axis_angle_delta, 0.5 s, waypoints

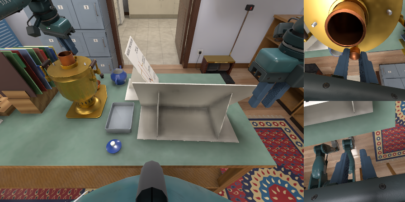R 342 -259 291, 0 0 -100, 1 -100 0, 22. L 660 329 273, 24 -9 -97, 38 92 1, 19. Base. Head 0 45. Camera 111 0 521, 71 0 -70, 0 -100 0

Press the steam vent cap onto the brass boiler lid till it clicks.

right position: 0.0 0.0 0.0
left position: 0.1 0.0 -1.0; rotation: 0.17 -0.98 0.10 0.1; gripper: 0.1
base: 0.0 0.0 0.0
head: 0.1 0.0
